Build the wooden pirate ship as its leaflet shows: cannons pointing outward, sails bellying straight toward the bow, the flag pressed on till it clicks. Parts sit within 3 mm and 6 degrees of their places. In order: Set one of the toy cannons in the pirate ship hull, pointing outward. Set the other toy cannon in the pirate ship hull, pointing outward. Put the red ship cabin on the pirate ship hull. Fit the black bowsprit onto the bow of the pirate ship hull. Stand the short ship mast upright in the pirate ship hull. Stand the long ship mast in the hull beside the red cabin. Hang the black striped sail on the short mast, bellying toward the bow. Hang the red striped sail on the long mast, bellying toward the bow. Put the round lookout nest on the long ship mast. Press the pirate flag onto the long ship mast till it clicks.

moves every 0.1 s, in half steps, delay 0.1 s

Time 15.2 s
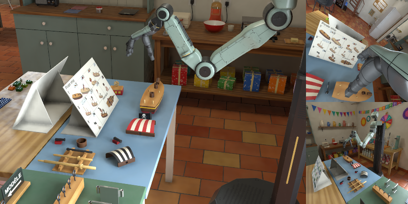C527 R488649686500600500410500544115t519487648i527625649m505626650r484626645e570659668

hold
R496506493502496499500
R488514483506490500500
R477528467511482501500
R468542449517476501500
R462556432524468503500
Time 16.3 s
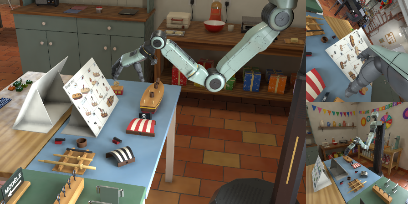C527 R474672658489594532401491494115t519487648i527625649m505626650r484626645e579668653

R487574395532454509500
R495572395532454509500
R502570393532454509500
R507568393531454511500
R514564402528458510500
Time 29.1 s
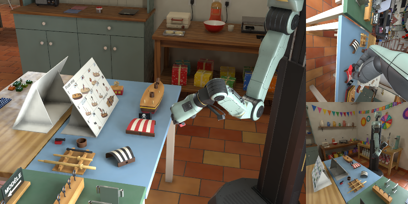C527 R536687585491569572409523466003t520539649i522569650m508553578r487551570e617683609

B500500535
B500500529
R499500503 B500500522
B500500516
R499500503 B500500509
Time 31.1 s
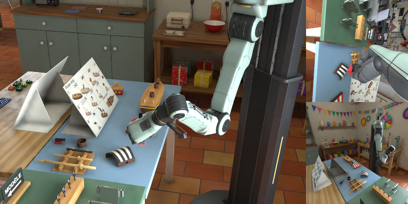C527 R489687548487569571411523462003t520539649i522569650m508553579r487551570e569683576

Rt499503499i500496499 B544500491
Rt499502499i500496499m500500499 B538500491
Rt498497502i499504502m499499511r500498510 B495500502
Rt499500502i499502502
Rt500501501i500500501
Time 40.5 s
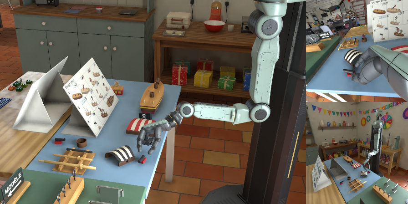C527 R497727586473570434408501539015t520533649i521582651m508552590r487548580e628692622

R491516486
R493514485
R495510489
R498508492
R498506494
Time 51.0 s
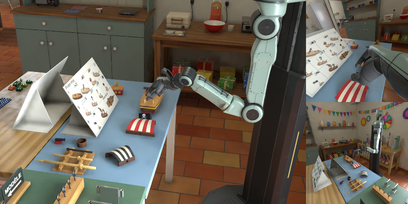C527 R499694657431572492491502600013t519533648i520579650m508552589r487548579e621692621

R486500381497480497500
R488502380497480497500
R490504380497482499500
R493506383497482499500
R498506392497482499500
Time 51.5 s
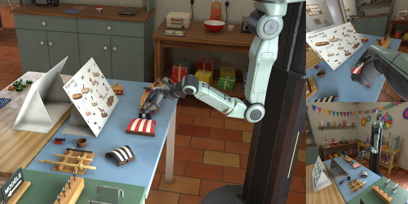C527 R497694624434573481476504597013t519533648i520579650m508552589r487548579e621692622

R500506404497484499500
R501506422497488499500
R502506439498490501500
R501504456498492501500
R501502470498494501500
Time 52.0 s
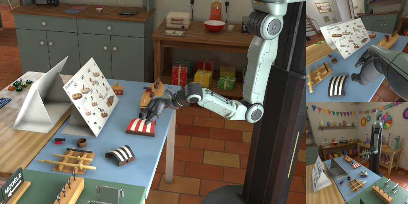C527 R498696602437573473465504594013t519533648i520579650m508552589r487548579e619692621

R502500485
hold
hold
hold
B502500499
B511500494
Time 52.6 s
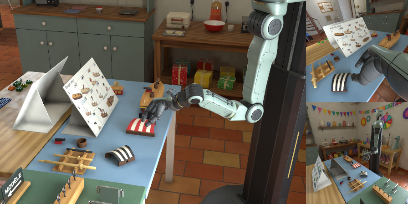C527 R498696599437573472464505593013t519533648i520579650m508552589r487548579e619692621

R497502499 B524500488
B536499482
B545499478
R496502499 B551499476
B552499475
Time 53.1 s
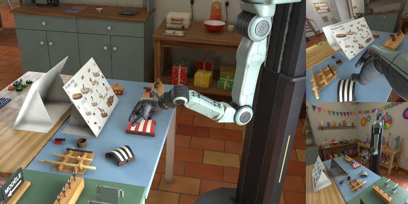C527 R480696599436572475469505595013t519533648i520579650m508552589r487548579e605692615

B551499475
B546499478
B538499481
B527500487
R506496500500500500500 B514500494
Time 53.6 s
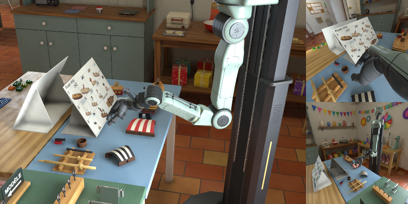C527 R455696602434573481477505597013t519533648i520579650m508552589r487548579e580692606

R506496500 B503500496
B500500491
B500500481
R496502501 B501500471
R497502503 B502500463
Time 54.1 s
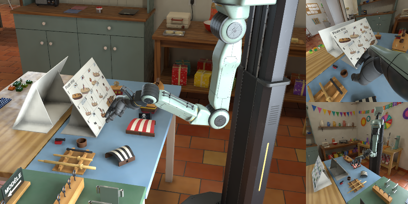C527 R454696608433573484482505598013t519533648i520579650m508552589r487548579e576692606

B502500455
B502500449
B502500443
B502500440
B502500437
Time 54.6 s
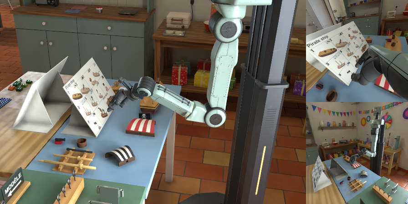C527 R454696636431573497501505600013t519533648i520579650m508552589r487548579e575692610

R501500502 B503500436
B503500436
B502500439
B502500442
B502500447
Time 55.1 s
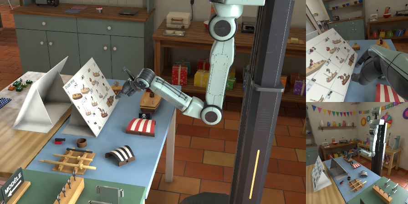C527 R463696669433573513525505597013t519533648i520579650m508552589r487548579e573692615

B502500453
R499500498 B502500460
B502500468
B501500477
R499500498 B500500487
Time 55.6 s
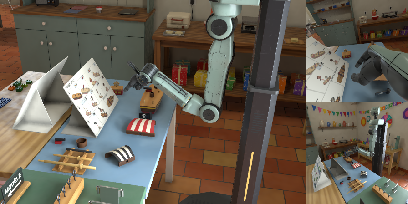C527 R472696690436573524539505592013t519533648i520579650m508552589r487548579e573692619

hold
R499500498
hold
R498500501
hold
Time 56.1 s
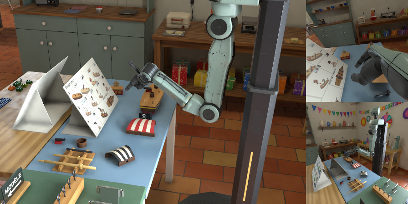C527 R473696691436573525541505591013t519533648i520579650m508552589r487548579e573692620

hold
R496492489496498501500t500498500i500501500
R490482474491496505500t500496500i499504500
R480472456487494506500
R470468438483490505500
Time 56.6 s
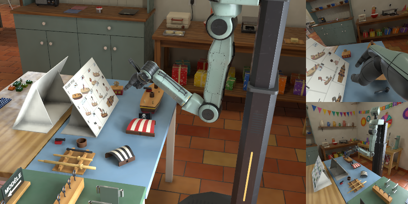C527 R472693687434572520539510592017t519531648i520581650m508553590r487548579e572692620

R454470420482486501500i500501500
R439474410482482497500
R426484408487480493500
R419494408493480490500
R415502409498480488500
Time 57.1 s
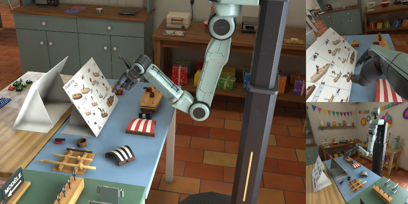C527 R456687663434575501526522594019t519529648i520583650m508553590r487548579e560691621

R412506410504480486500
R414510409508480485500
R415510409510482486500
R419510406513484488500
R423510400517484488500
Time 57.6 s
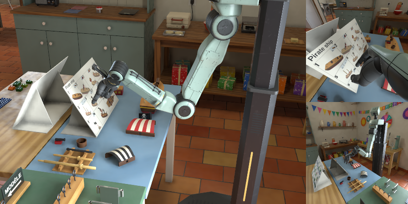C527 R433690637445583497512512598019t519529648i520583650m508553590r487548579e540686616

R428508397519482492500
R432508393519482494500
R435516397519486500500
R439530410517488507500
R448558460506496521500
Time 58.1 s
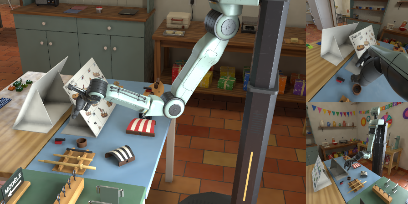C527 R414694609449586505499493600019t519529648i520583650m508553590r487548579e525677603

R459584515495502533500
R474594546489506533500
R482586550487506527500
R484572536491504519500
R484558524493502513500
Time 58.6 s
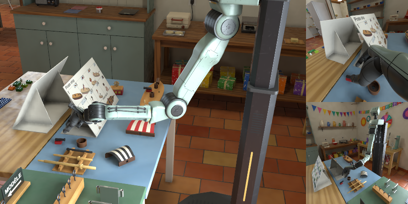C527 R404715614431572504503497600019t519529648i520583650m508553590r487548579e528679604

R490542514495502506500
R492524509
R495510506
R501504502
hold
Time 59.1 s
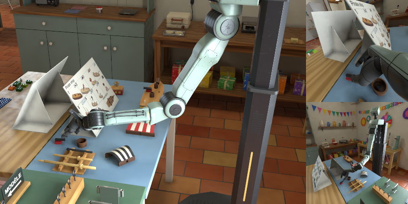C527 R401723616428570503504500600019t519529648i520583650m508553590r487548579e527679605

hold
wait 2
R493506498
R486514494498498501500
R481520491
R479522494
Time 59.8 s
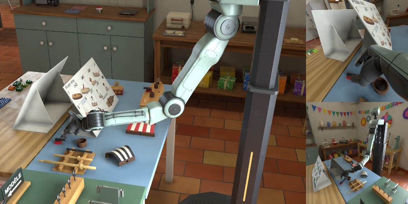C527 R400724615428569502504500600019t519529648i520583650m508553590r487548579e525678605

R482518495
R484516496
R487512498
R487510500
R490510501
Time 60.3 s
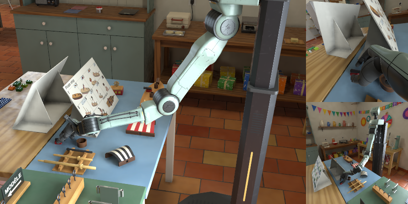C527 R395729614428569502503500600019t519529648i520583650m508553590r487548579e519673603

R492508500
R496506499
hold
R498500501
hold
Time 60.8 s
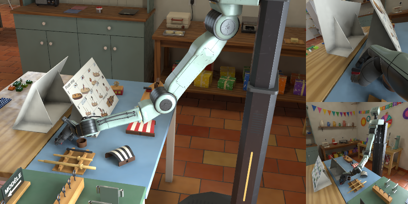C527 R393731614428569502503501600019t519529648i520583650m508553590r487548579e516671603

hold
hold
Rt500502500i500497500
Rt500504500i500495500
hold
Rt500503500i500495500
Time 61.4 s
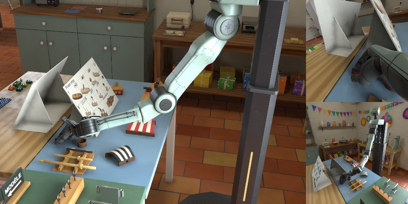C527 R393731614428569502503501600015t519532648i520580650m508553589r487548579e516671603

Rt500503500i500495500
Ri501495500
Rt500503500i501494500
Rt500503500i501495500
Rt500499500i500499499
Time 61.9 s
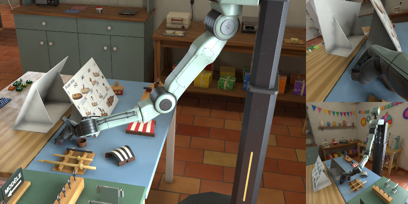C527 R393731614428569502503501600008t519535648i521573651m508553590r487548579e516671603

Rt500503499i500496498m500500499
Rt501507498i501493497m500499496r500500497
Rt501506499i501495499r500500496
Rt500504499m500500496
Ri500497499m500500496r500500497
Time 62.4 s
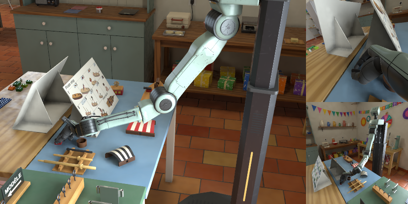C527 R393731614428569502503501600003t521538648i522569649m508552586r487548576e516671603

Rt499504499i500495498m500500496r500501497
Rt500506499i501494498m500500496r500501497
Rt499507498i501493498r500501497
R500498500t499508498i501492498m500501497
R500490500t499509498i501491498r500501498
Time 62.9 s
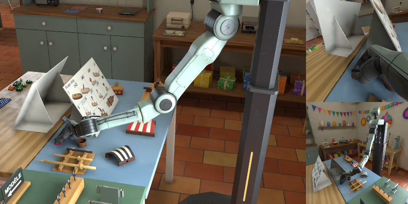C527 R393731614428569502503501600003t520538648i522568649m508552580r487549571e516671603

R500476500t500508499i501492498m500501497r500501498
R500458500t501504500i501495499r500501498
R497436499504500499500t501503499i500497499
R494412495512498498500m500500501
R493394492518496497500t501505498i501496498m500500501
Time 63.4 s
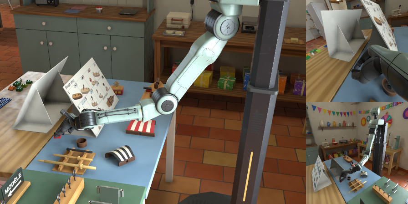C527 R392719614428570503503498600004t519538648i522568650m508554577r487551569e518673603

R493384490523498493500t501506498i501494498m500500499r500501500
R496380489527500492500t501507498i501493498r500501499
R502378487527500492500t501509498i501492497
R511380488527502492500t501510498i501491497
R520380490524504490500i502490497
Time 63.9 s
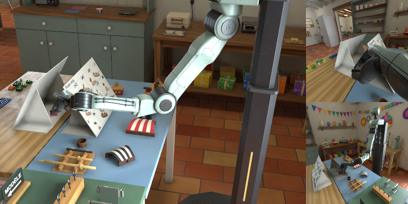C527 R393687611433572518500476597003t519539648i522568649m508554577r487552568e515670599

R529384499522508489500t502511497
R539392517519512486500t502511497i502489496
R547412544512512484500
R553442576504512484500
R552474599496514487500
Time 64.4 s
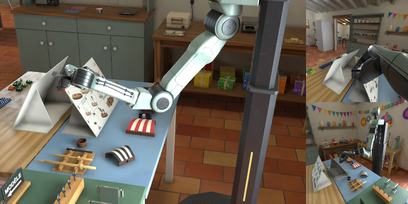C527 R403659617445576534503461592002t520539648i522567649m508554576r487552568e511666596

R547500611491512490500
R544518614489508493500
R543528612490508495500
R544532610489508497500
R548536607487506500500
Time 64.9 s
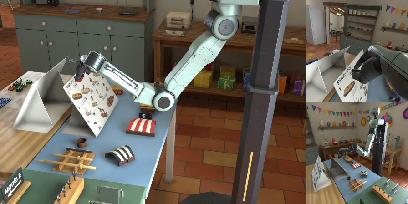C527 R416662648454583531509469595002t520539648i522567649m508554576r487552568e515672609

R551538606486506502500
R555540602486506502500t502510497i501490497m500501499
R560540599487506504500t502512497i501489497
R567540595487504506500t502510498i501490497
R573540593487504506500t501506499i501494498
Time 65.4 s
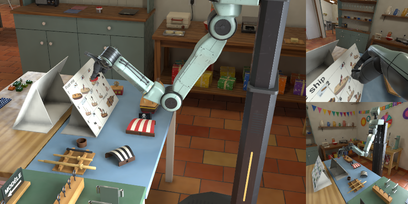C527 R431673676453585521514483598003t520539648i522568650m508555576r487552568e527680623

R576538590487504506500t501505499i501495498m500499501
R580538584488504508500t501507498i501494498
R587538580490504507500t501508498i501492498
R590536575490504509500t502507498i501494498
R593536570490502509500t501508498i501492497
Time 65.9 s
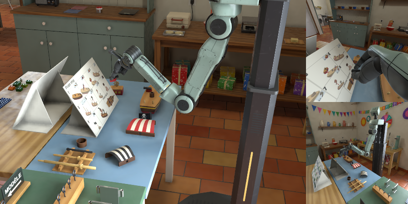C527 R453684699447584512517496598003t520539648i522568650m508554576r487552568e545687631

R598536566492502509500t501507498i501493497m500501499
R601534563497502509500t501508498i501492498
R601536557499502511500t501509497i501491497
R604540552499502511500t502511497i502490496
R605540549501502510500t502512497i502489496
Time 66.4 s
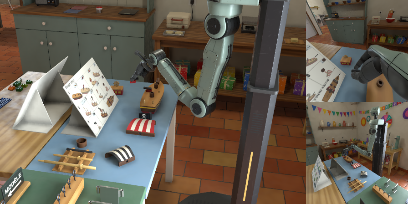C527 R480694717439579507518504598003t520539648i522567650m508555575r487552568e565691629

R606540545504504511500
R601540536505506511500
R594536527507508510500
R579534520507510510500
R560534513506510506500
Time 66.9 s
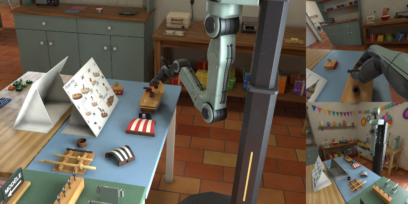C527 R507704728431571513521503598003t520539648i522568650m508555575r487552568e577692616

R540534507504506505500
R522528504
R509518501500504500500
R502508499t501509498i501490497
Rt501505499i501494498
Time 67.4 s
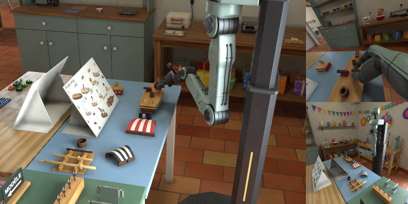C527 R515711729429568517525502597003t520539648i522568650m508555575r487552568e579691610

R500500500502500499500t501504499i501495499m500499501
Rm500499502r500499501
hold
Rm500500502r500499502
hold
hold
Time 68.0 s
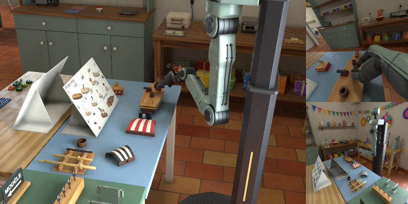C527 R515711729429569518525501597003t520538649i522568650m508554578r487550570e579691609

R501502502498500501500
R501504504
R503506503
R503508501
R500510500
R500510500
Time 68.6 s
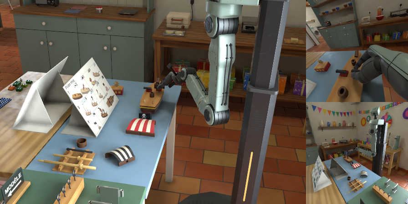C527 R516712730429568517525502597003t520538649i522568650m508554578r487550570e579692610

R500510500
R500510500
R499508498
R499508498
R500508500
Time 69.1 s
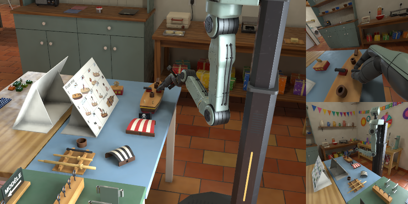C527 R516715730429569517525502597003t520538649i522568650m508554578r487550570e579691609

hold
Ri500495498
Rt500507498i500493497m500500499r500501499
Rt500509498i501492497
Rt500504499i501496499
Rt500499500i500500501m500500501r500499501
Ri500501500m500500501
Rt500499500i500501500
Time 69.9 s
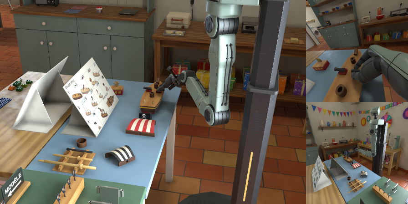C527 R516716730429568517525502597005t521537649i522568651m508554578r487551570e579691609

Rt500499500
Rt500499500i500502500
Rt500495500i499506500
Rt499491500i498513500m500500502r500499504
Rt499490499i498515499m500499508r500499506
Rt499495500i498509500r500499507
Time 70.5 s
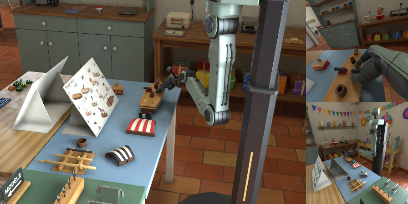C527 R516716730429569517525502597017t520530649i521578650m508554580r487549572e579691609

Rt499500500i500502500m499501504r500499505
Rt500503500i500499500m499500503r500499503
R502498499r500500502
R506494498m500500502
R514486498m500500502
R524478495
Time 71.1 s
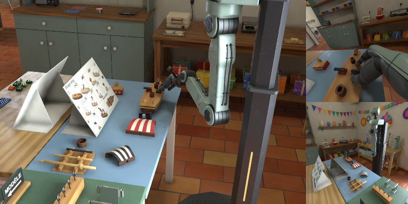C527 R516716730429569517525502597020t520529648i520583650m508553588r487548579e579691609

R527466500
R524452511
R511446530
R491452545
R477460549
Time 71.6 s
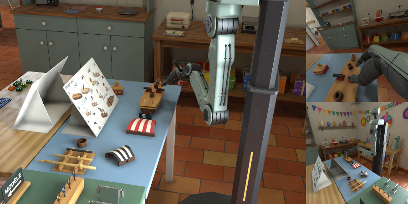C527 R522705732429568517525502597020t520529648i520583650m508552589r487549580e577692611

R475468541
R482476529
R489484518
R493492511
hold
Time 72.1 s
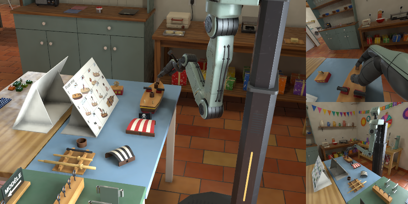C527 R517697742429569517525502597020t520529648i520583650m508552589r487549580e574692625

hold
hold
hold
Rt500499501i500502501m500500502
Rt500490502i500512502m499500512
Rt500476502i503525502m498517540
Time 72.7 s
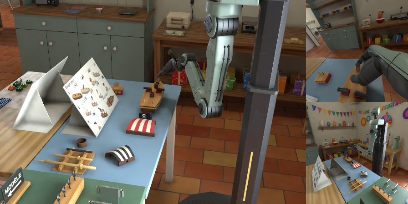C527 R516697742429569517525502597021t519528649i520585650m508552591r487549580e574692625

Rt500465499i507533499m499543554
Rt500472498i509527497m499567543
Rt500481497i507516497m502549519
Rm502528502
Rm502513499
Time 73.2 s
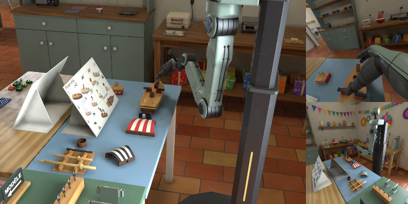C527 R516697742429569517525502597112t519489648i530624649m507616650r487549580e574692625

hold
Rm500504500
R495502504t500503501i500493501m500493500
R483508512499498496500t500506501i500490501m500489500
R465516521496496493500t500509501i501489500m500488500
